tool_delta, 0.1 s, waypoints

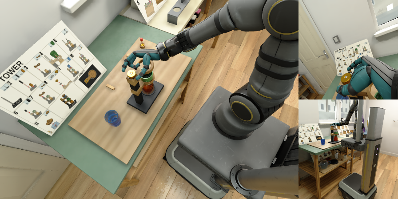R -98 465 328, -55 34 -76, -81 0 59, 32, tips 13 9 104, 13 70 105, 5 37 62. Base. Camera 1486, -7 90 43, 100 8 0

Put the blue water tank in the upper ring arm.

R523499478500500500501t500499500i500501500m500500500 B500500500
